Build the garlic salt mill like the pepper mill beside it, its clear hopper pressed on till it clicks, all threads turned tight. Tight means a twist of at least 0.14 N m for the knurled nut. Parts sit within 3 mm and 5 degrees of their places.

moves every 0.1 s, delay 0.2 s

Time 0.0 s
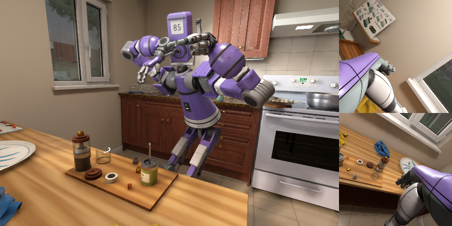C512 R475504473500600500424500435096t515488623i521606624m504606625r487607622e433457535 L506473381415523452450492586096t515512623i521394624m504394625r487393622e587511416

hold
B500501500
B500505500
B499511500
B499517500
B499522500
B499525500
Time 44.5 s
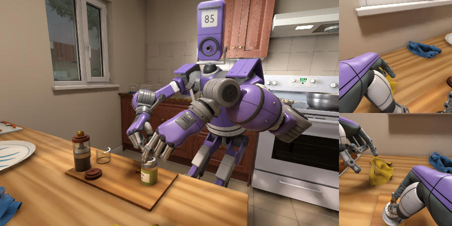C512 R483559379543584467439500421001t516535624i516557625m507545563r490543556e466536487 L492546349461587531563501577047t515496624i515411625m506456574r490460566e593531377

Rt500500499i500501500
Rt500499500i500501500
Rt500498500i500502500
R500500500t500498500i500502500
R500499500t500496500i499505500m500500501
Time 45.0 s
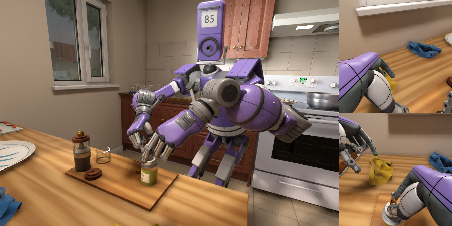C512 R483559379543584467439500421004t516533624i516559626m507545563r490543556e466536487 L492546349461587531563501577047t515496624i515411625m506456574r490460566e593531377

R498494502500502500500t500490500i499511500m500500502r500498505
R494488505500505500500t499485500i499515500m500499507r500497506
R485487513500509500500t500482500i500518500m500499505r500498508
R475489522501512500500t500481500i500518500m500499508r500499506
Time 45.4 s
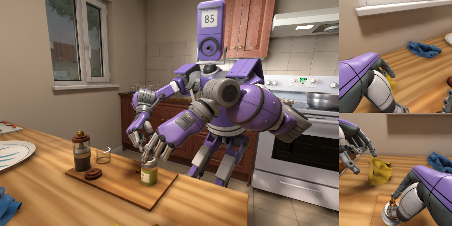C512 R482557379542584466437500422014t516527624i515566626m507545564r490542558e466536488 L492546349461587531563501577047t515496624i515411625m506456574r490460566e593531377

R467496528501514500500t500481500i500518500m500500506
R463502530501515500500t500488500r500500502e488501530
R461506532501515501500e489500532
R462507532501514501500
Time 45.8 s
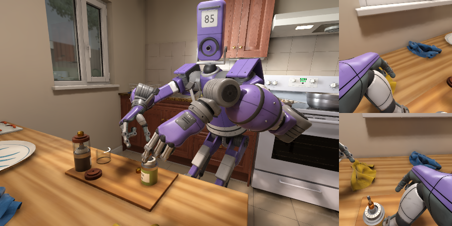C512 R468554391534585459422501438050t515502624i515591626m507543573r490540565e461536499 L492546349461587531563501577047t515496624i515411625m506456574r490460566e593531377

R463507532501514500500
R462507532501514500500
R462507532501515501500
R462507532501515501500e496498526
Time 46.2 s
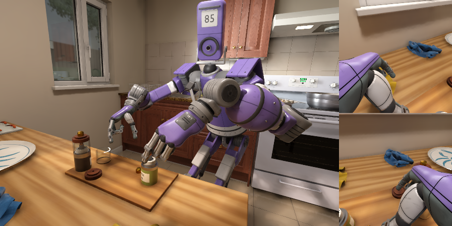C512 R453557403525585454411501454052t515501624i515592626m507544574r490540566e459537509 L492546349461587531563501577047t515496624i515411625m506456574r490460566e593531377

R464507530501514500500e496496523
R466509528501514500500
R475510521501511501500
R484511513501508501500
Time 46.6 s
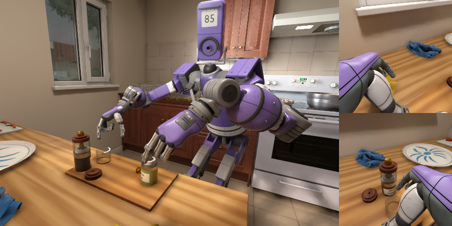C512 R434561419512586450403501477052t515501624i515593626m507544574r490540566e457537522 L492546349461587531563501577047t515496624i515411625m506456574r490460566e593531377

R493508506501505500500
hold
hold
hold
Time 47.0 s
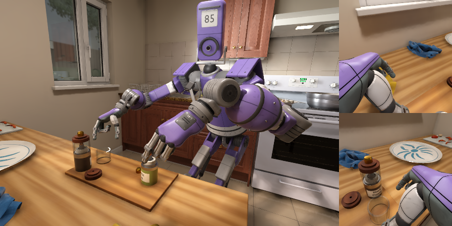C512 R430564422508586450401501485052t515501624i515593626m507544574r490540566e458538524 L492546349461587531563501577047t515496624i515411625m506456574r490460566e593531377

hold
R500506493t500503500i500497500
R501512486t500505500
R501515483t500502500i500500499
R501515485500500501500t500503500i500499500
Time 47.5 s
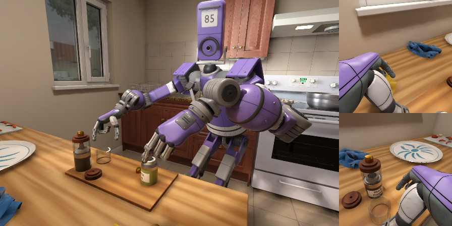C512 R430565420508586450401500485051t515502624i515591626m507544574r490540566e458538523 L492546349461587531563501577047t515496624i515411625m506456574r490460566e593531377

R501515488t500499500
R501514490t499500500
R501512492t500499500
R502511494
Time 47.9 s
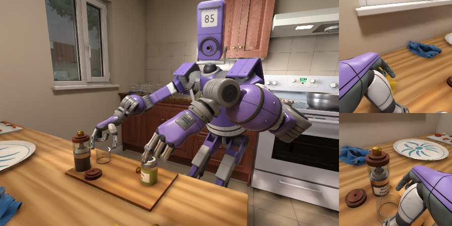C512 R430572414507587451401500485047t515504624i515590626m507544574r490540566e460541517 L492546349461587531563501577047t515496624i515411625m506456574r490460566e593531377

R501506497
R500502499
hold
hold
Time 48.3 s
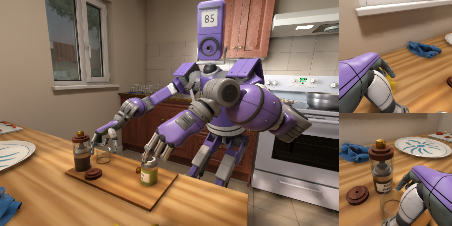C512 R430576412507587450401500485048t515504624i515589626m507544574r490540566e462543515 L492546349461587531563501577047t515496624i515411625m506456574r490460566e593531377

Rt500506500i500496500
Rt500511500i500490500
Rt500512500i500490500
Rt500510500i500490500
Rt500504500i500497500
Rt501510499i501490499m500500497r500500498
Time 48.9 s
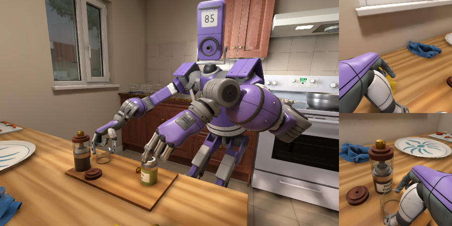C512 R431576412507587450401500485035t515513625i515581626m507544574r490540566e462543515 L492546349461587531563501577047t515496624i515411625m506456574r490460566e593531377

Rt501516498i502484498r500500497
Rm500500497
Rt501518497i502482497m500500497r500500497
R500499499t501518497m500500497r500500497
R501492499500499500500i501482497m500500497e496494500
R503484498500498500500m500500497r500500497e495491500
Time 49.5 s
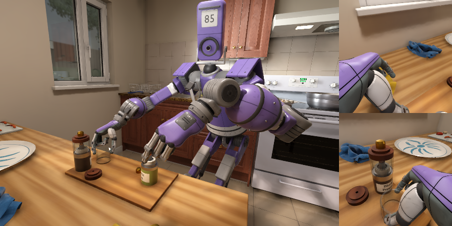C512 R430576412507587450401500485033t515514624i516580626m507544570r490540562e462543515 L492546349461587531563501577047t515496624i515411625m506456574r490460566e593531377

R510476494500497500500e496491495
R519470489500497500500m500500497r500501497e497491489
R527470484500497500500e498492483
R531473480500496500500m500500497e500493479
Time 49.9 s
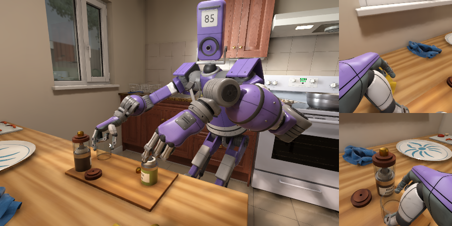C512 R432569411508586450402499482033t515514624i515580625m507544567r490540559e460540514 L492546349461587531563501577047t515496624i515411625m506456574r490460566e593531377

R533475480500496499500m500501498r500501499e502493476
R533475480500496499500e503492475
R533475480500496500500e504492473
R534475479500496500500r500501499e505491472
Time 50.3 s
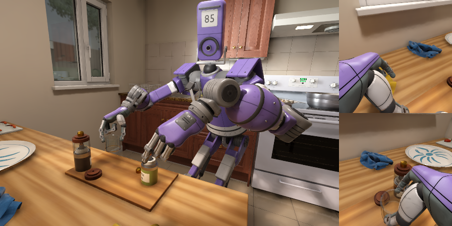C512 R446557403512586451403500477033t515514624i515580625m507544563r490541557e460537505 L492546349461587531563501577047t515496624i515411625m506456574r490460566e593531377

R533476480500497500500e507489472
R533475480500497500500e508488471
R532476480500496500500e509487471
R532476480500496500500e511487472
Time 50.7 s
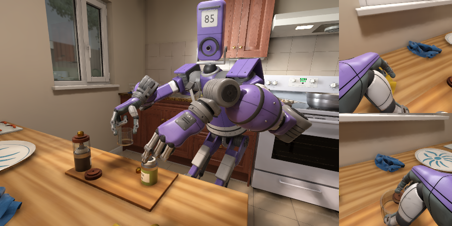C512 R463544392514586452404500471034t515514624i515580625m507545563r490543556e463532490 L492546349461587531563501577047t515496624i515411625m506456574r490460566e593531377

R532476480500496500500e512485472
R530481482500496500500
R525492485500497500500
R518505489500497500500
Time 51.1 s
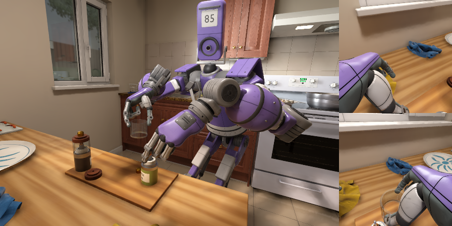C512 R475535385517586453406500466034t515514624i515580625m507545563r490543556e467527480 L492546349461587531563501577047t515496624i515411625m506456574r490460566e593531377

R509517494
R503525498499499499500
R500527500
R499525500500499500500e500511507
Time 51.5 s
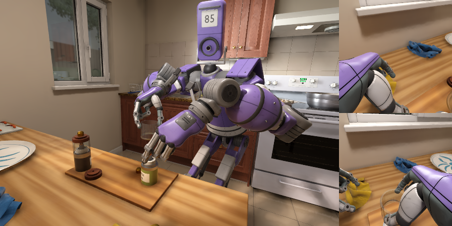C512 R483538379519586453407500462034t515514624i515580625m507545563r490543556e471529476 L492546349461587531563501577047t515496624i515411625m506456574r490460566e593531377

R500525500e500510507
R500526500500500500500e502512507
R500523500e502511506
R499518501
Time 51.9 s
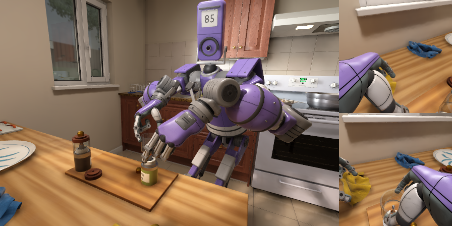C512 R483548379520586453408500461034t515514624i515580625m507545563r490543556e471533478 L492546349461587531563501577047t515496624i515411625m506456574r490460566e593531377

R500510500
R500503500
hold
hold
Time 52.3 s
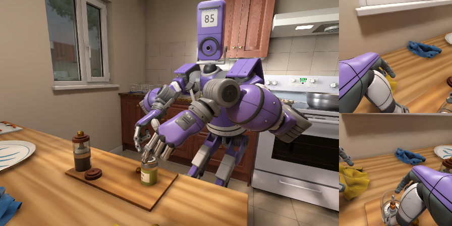C512 R483556379520586453408500462034t515514624i515580625m507545563r490543556e472537480 L492546349461587531563501577047t515496624i515411625m506456574r490460566e593531377

R500500500
R500500499
R500502499
R501503499
R501505500
R500505500
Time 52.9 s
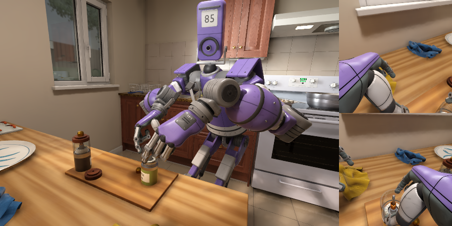C512 R483556379520586453408500462034t515514624i515580625m507545563r490543556e472537480 L492546349461587531563501577047t515496624i515411625m506456574r490460566e593531377

R499506500
R500505500
R500503501
hold
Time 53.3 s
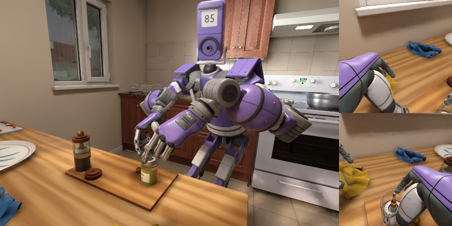C512 R483559379520586453408500461034t515514624i515580625m507545563r490543556e473538480 L492546349461587531563501577047t515496624i515411625m506456574r490460566e593531377

hold
Rt500519497i502481497
Rt501531493i503471493r500500501
R500502500t502538490i504464490
R500504500t502538489i504463489
R500506500t502539489
R500508500i505463489r500500499
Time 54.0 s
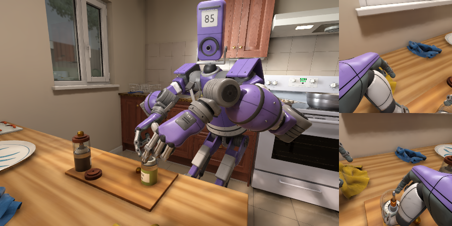C512 R483559379520586453408500461033t516514624i515580625m507545563r490543556e473539481 L492546349461587531563501577047t515496624i515411625m506456574r490460566e593531377

R500511500
R500513500
R500514499
R500516499502500500500
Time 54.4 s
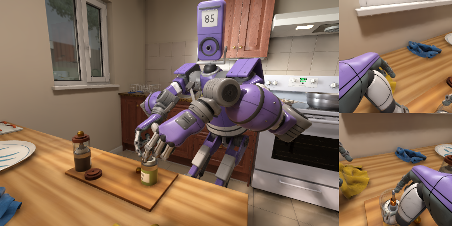C512 R483560380519586452408499462032t518515624i519580625m507545563r490543556e473540481 L492546349461587531563501577047t515496624i515411625m506456574r490460566e593531377

R499501499500500500500
R500500499501500500500
hold
Rt502538489
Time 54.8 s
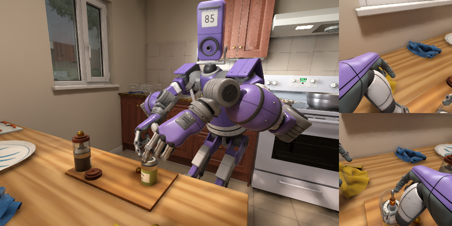C512 R483560379520586452408500461033t517515624i518580625m507545563r490543556e473540481 L492546349461587531563501577047t515496624i515411625m506456574r490460566e593531377

hold
hold
R500500500500500500500
hold
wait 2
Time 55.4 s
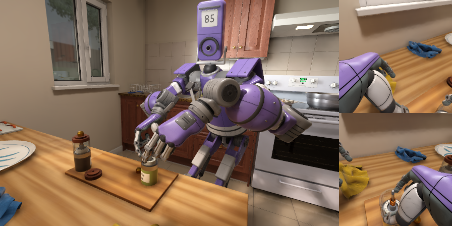C512 R483560380520586453408500462033t517515624i518580626m507545563r490543556e473540481 L492546349461587531563501577047t515496624i515411625m506456574r490460566e593531377

R500500500500500500500
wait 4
R500501499500500501500t502522496i500478496 Lt500503500i500496500
R501502499501500501500t500502500i500498500
Rt500499500i500501500
Rt500499500i501501500
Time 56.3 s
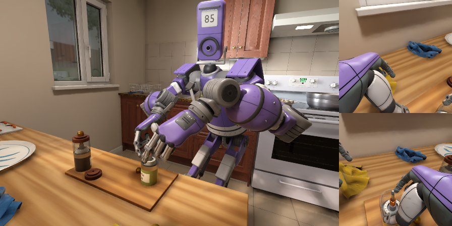C512 R483560379520586453408500462033t517514624i518580626m507545563r490543556e473540481 L492546349461587531563501577049t515497624i515409625m506456574r490460566e593531377

Rt500498500i501501500
Rt500498500i501502500
Rt499490499i499508500m500499504r500499503
R500499500t499487500i497514500m500500506r500499505 L498501501
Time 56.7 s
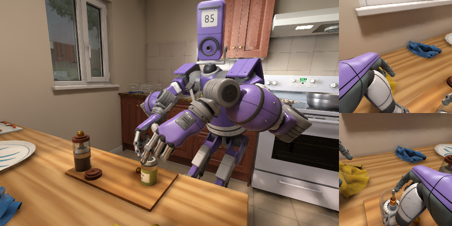C512 R483560379519586454408500462037t517511624i519583626m507545563r490543556e473540481 L492546349461587531563501577052t515499624i515407625m506456574r490460566e593531377

R498493503t499490500i497510500m500500506r500499505 L490502507500498500500
R496485508500499500500t499496500i498503499m500500506r500499506 L480505514500495501500
R492478519500498500500i498498500m500499505r500499505 L468508521501493501500
R487476529500498500500i499498500m500499504r500499505 L461511526501491501500
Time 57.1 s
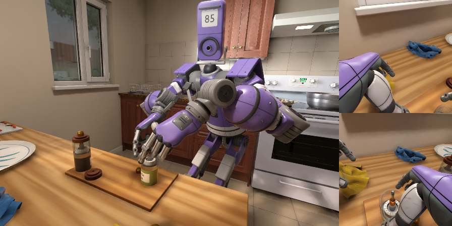C512 R483558380520586454408500461055t516500624i516595626m507544569r490542560e473539481 L489547351460587530561501579052t515499624i515407625m506456574r490460566e592531377

R484475537500497500500e478492529 L457512529501490501500
R483478541501497500500e477492534 L457512529501490502500
R482479543501497500500e479493537 L457512528500490502500
R481479545500497500500e481492540 L457513529500490501500
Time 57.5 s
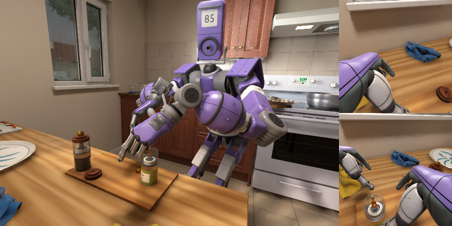C512 R477547394521586454409500458052t515501624i515593626m507543574r490540566e466537490 L472551362455585526550500586052t515499624i515407625m506456574r490460566e578537380

R481480545500497500500m500500501e484491541 L457513529501490501500
R481480545501497500500e486490542 L458516529501490502500
R482481543501497500500e489489542 L465525524500492501500
R484485538501497500500e492489540 L475533517500494501500
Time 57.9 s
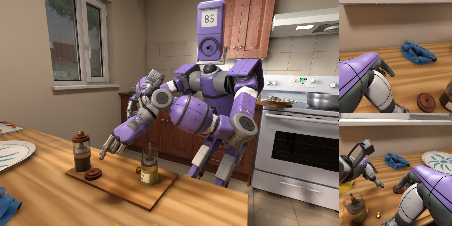C512 R469538414522587455411499454052t515501624i515593626m507543574r490540566e457533507 L452557375450584520537500593052t515499624i515407625m506456574r490460566e560541388

R488493528 L487531509
R492500519500499500500 L496524503
R497502509500499500500 L500513500
L500504500
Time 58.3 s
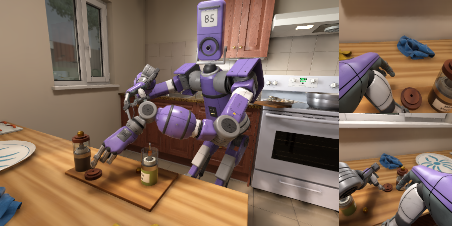C512 R463533429524587456413499451052t515500624i515593626m507543574r490540566e454529524 L443570381447583516530500595052t515499624i515407625m506456574r490460566e550545398

hold
hold
L494506501t500498500i500503500
L488512502t500493501i500508501
